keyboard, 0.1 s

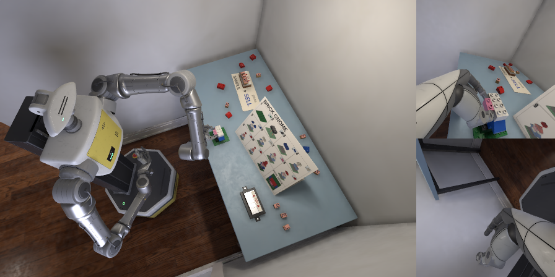R -487 1240 488, -48 -34 81, 25 83 50, 26, tips 14 21 134, 16 81 135, 7 47 80, -11 44 71. L -24 1106 528, 75 61 26, 35 -3 -94, 16, tips 15 -28 134, 18 -72 135, 7 -49 68, -11 -46 60. Base. Camera 1959, -5 91 41, 100 5 0

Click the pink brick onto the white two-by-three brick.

R> x1 L> thumb 0 1 -1 index 0 -1 0
